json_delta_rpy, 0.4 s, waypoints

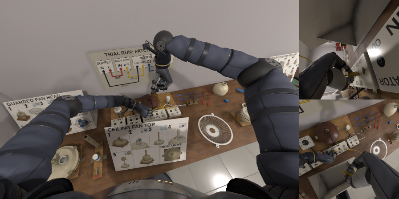R 481 -22 356, -45 43 -79, 48 -63 -61, 0, tips 15 38 124, 16 60 125, 6 45 63, -11 43 56, -22 42 51. L 526 -11 76, 37 -66 -65, 82 56 -11, 0, tips 14 -37 123, 16 -57 126, 6 -45 63, -10 -43 56, -22 -41 51. Base. Head 0 50. Camera 125 0 714, 65 0 -76, 0 -100 0

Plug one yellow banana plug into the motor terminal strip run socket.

{"right": {"position": {"x": 1.7, "y": 0.2, "z": -0.5}, "rotation": {"roll": 0.0, "pitch": 0.1, "yaw": 0.0}, "thumb": {"thumb_x": 2.5, "thumb_y": 17.2, "thumb_z": -6.1}, "index": {"index_x": 2.8, "index_y": -17.3, "index_z": -6.4}, "middle": {"middle_x": -0.1, "middle_y": 0.1, "middle_z": 0.0}, "ring": {"ring_x": -0.2, "ring_y": 0.3, "ring_z": -0.3}, "little": {"little_x": 0.5, "little_y": 0.0, "little_z": 0.0}}, "left": {"position": {"x": 4.1, "y": -2.4, "z": -7.6}, "rotation": {"roll": -0.3, "pitch": 1.2, "yaw": 0.4}, "grip": 0.01, "thumb": {"thumb_x": 7.1, "thumb_y": -33.3, "thumb_z": -17.1}, "index": {"index_x": 9.0, "index_y": 42.2, "index_z": -26.0}, "middle": {"middle_x": -0.1, "middle_y": 0.6, "middle_z": 0.5}, "ring": {"ring_x": -0.1, "ring_y": -0.1, "ring_z": -0.4}, "little": {"little_x": 0.5, "little_y": 0.3, "little_z": 0.5}}, "head": {"pan": 0.0, "tilt": -0.1}}
